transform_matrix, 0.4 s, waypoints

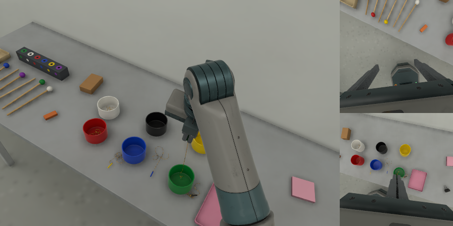R 459 -615 1091, 29 -2 -96, -43 -89 -11, 3. L 643 79 1038, 0 0 -100, 0 -100 0, 128. Camera 54 -502 1630, 67 -10 -74, -7 -100 7
right matrix: 0.854 -0.432 0.291 0.459 -0.446 -0.895 -0.019 -0.615 0.268 -0.114 -0.957 1.091; gripper: 0.003
left matrix: 1.000 0.000 -0.002 0.643 0.000 -1.000 0.002 0.079 -0.002 -0.002 -1.000 1.038; gripper: 0.128

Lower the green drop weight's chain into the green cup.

right matrix: 0.893 -0.450 0.021 0.469 -0.450 -0.893 0.003 -0.618 0.017 -0.012 -1.000 0.918; gripper: 0.000
left matrix: 1.000 0.000 -0.001 0.644 0.000 -1.000 0.001 0.080 -0.001 -0.001 -1.000 1.038
